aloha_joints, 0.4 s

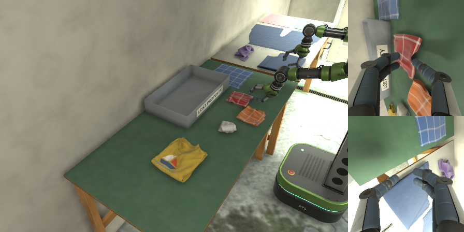R joints -9 -17 108 11 -93 20, 418 -151 132, 58 4 -81, 79 -24 56, 30, tips 0 -24 145, 12 23 147, -12 23 147. L joints 2 -14 86 1 -58 -1, 483 228 55, 81 0 -59, -59 -3 -81, 25, tips 0 22 145, 12 -20 147, -12 -21 146. Torso joints 813. Base. Camera 31 1598 1004, 48 -61 -62, -80 -59 -4
[0.029, -0.239, 1.506, 0.024, -1.020, -0.018, 0.20, 0.000, 0.022, 0.145, 0.012, -0.020, 0.147, -0.012, -0.021, 0.146, -0.166, -0.304, 1.891, 0.194, -1.618, 0.344, 0.24, 0.000, -0.024, 0.145, 0.012, 0.023, 0.147, -0.012, 0.023, 0.147, 0.813, 0.000, 0.000, 0.000]

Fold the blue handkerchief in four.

[-0.008, -0.177, 1.606, 0.183, -1.301, 0.192, 0.20, 0.000, 0.022, 0.145, 0.012, -0.020, 0.147, -0.012, -0.021, 0.147, -0.166, -0.305, 1.891, 0.194, -1.618, 0.344, 0.24, 0.000, -0.024, 0.145, 0.012, 0.023, 0.147, -0.012, 0.024, 0.147, 0.813, 0.000, 0.000, 0.000]
